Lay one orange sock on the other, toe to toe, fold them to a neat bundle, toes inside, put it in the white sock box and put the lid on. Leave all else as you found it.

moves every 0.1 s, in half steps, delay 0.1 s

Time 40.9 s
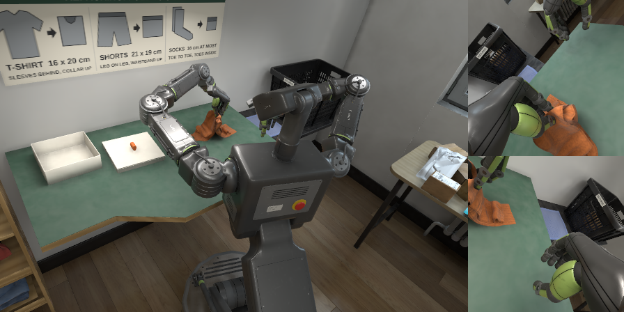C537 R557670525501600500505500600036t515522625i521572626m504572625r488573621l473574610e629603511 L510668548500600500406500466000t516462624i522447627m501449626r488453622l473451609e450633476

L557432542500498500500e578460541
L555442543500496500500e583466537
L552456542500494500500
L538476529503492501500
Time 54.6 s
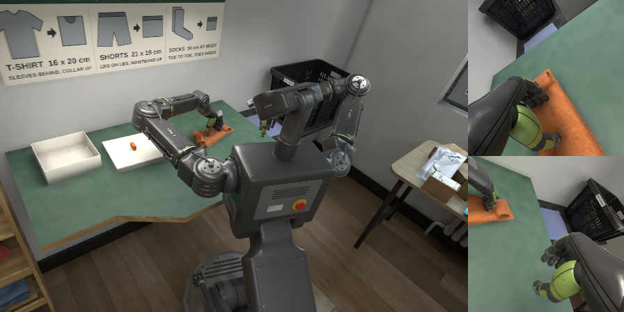C537 R557670525501600500505500600036t515522625i521572626m504572625r488573621l473574610e629603511 L504696550499600500436499423059t514491624i521417625m504417625r488416621l473414609e445638473

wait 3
Lt501498501
Lt501497501m500498501
L500510496497500499500
L500510496499500498500t501497500
hold
L500508496
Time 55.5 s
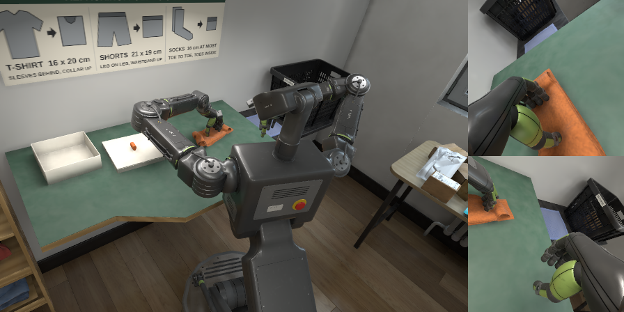C537 R557670525501600500505500600036t515522625i521572626m504572625r488573621l473574610e629603511 L504696550500600500436500423058t515490625i521417625m504417625r488416621l473414609e445638472

Li500499501
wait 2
Lt500495500i500503500m500505500r500505500l500506500
L501510497
Lm500506500r500505500l500506500
Li500504500m500506500r500505500l500506500
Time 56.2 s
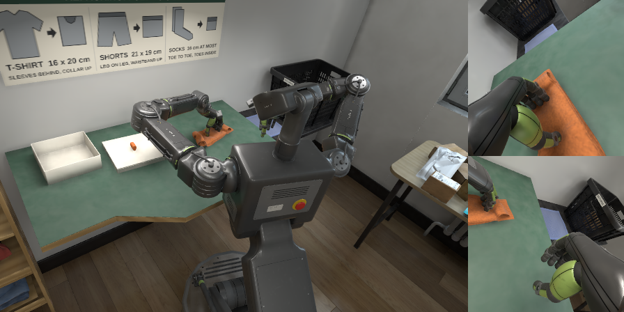C537 R557670525501600500505500600036t515522625i521572626m504572625r488573621l473574610e629603511 L504696550500600500436500423056t514489625i521418626m504419626r488420621l473419609e445638472

Lm500506500r500505500l500506500
Lt501500500i500505500m500506500r500505500l500506500
Li500506500m500506500r500505500l500506500
Lm500506500r500505500l500506500
